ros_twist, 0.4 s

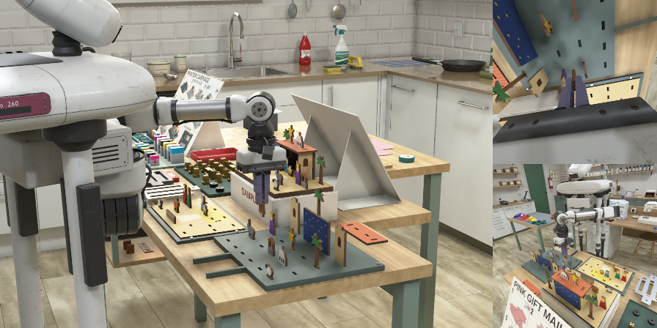R 674 92 963, 0 0 -100, -97 24 -1, 5. Base. Camera -355 -1253 1483, 57 78 -25, 80 -59 -1

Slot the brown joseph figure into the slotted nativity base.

twist: {linear: {x: -0.063, y: 0.210, z: -0.004}, angular: {x: 0.00, y: 0.00, z: 0.00}}
gripper: {position: 0.000}
cmd_vel: {linear: {x: 0.000, y: 0.000}, angular: {z: 0.000}}
